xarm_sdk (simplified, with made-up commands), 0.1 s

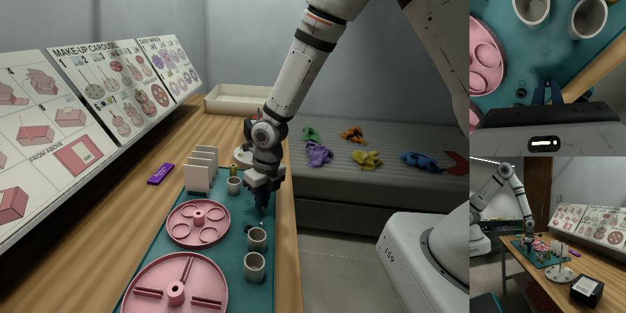R 416 -226 38, 0 0 -100, -77 -64 0, 12. Camera 469 288 483, 5 -87 -50, -100 -7 2
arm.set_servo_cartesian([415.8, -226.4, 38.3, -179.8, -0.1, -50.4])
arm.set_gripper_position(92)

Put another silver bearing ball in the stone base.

arm.set_servo_cartesian([436.7, -253.2, 72.1, -179.8, -0.1, -51.4])
arm.set_gripper_position(0)
